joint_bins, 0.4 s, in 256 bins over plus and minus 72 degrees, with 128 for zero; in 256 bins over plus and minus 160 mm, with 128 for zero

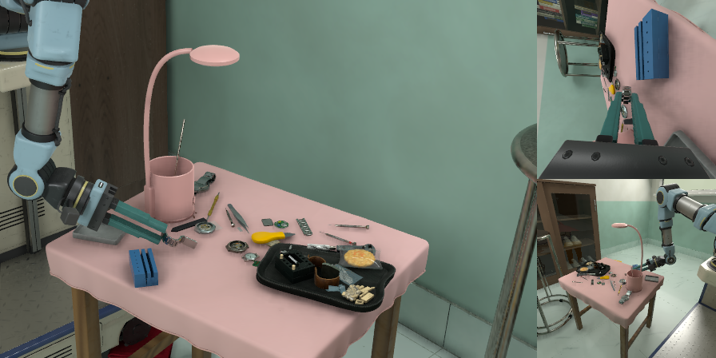R joints 105 64 -12 126 117 79 87, 152 -614 39, 63 -66 -42, -28 31 -91, 16. Torso joints 444. Camera -632 -1683 825, 63 63 -45, 72 -69 4

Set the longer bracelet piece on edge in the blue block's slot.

127 130 130 123 130 125 131 0 128
